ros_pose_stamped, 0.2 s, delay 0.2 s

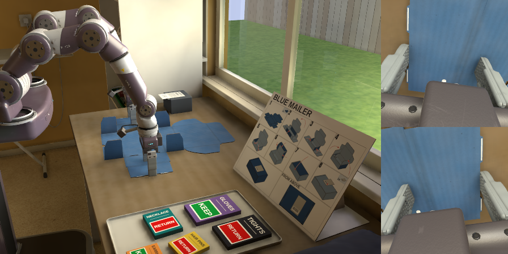R 473 -241 14, 0 3 -100, 2 -100 -3, 94. L 465 213 14, 1 -3 -100, 2 -100 3, 94. Base. Camera 321 -1429 667, 23 89 -39, 97 -25 -1
right_pose: {position: {x: 0.4732, y: -0.2413, z: 0.0140}, orientation: {x: -1.000, y: -0.009, z: -0.001, w: 0.017}}
right_gripper: {position: 0.0940}
left_pose: {position: {x: 0.4653, y: 0.2126, z: 0.0141}, orientation: {x: 1.000, y: 0.009, z: 0.003, w: 0.017}}
left_gripper: {position: 0.0940}
base: {forward: 0.0000, left: 0.0000, turn_left: 0.000}

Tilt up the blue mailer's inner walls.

right_pose: {position: {x: 0.4727, y: -0.2342, z: 0.0289}, orientation: {x: -1.000, y: -0.012, z: 0.001, w: 0.029}}
right_gripper: {position: 0.0921}
left_pose: {position: {x: 0.4655, y: 0.2052, z: 0.0288}, orientation: {x: 0.999, y: 0.009, z: 0.003, w: 0.031}}
base: {forward: 0.0002, left: 0.0000, turn_left: 0.000}
